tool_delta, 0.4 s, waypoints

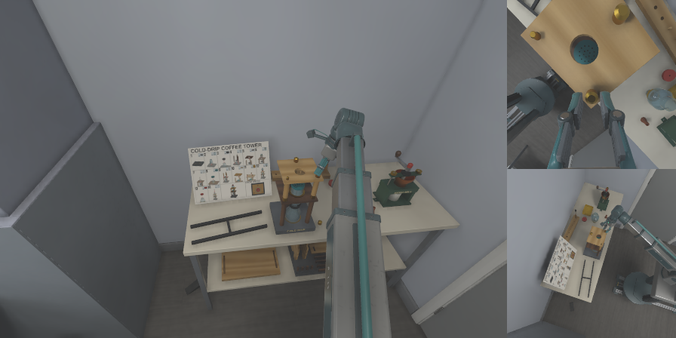R 259 561 673, -19 97 12, 55 0 84, 25. Camera 921, 0 64 77, 100 0 0

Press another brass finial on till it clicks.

R501500499500475500500
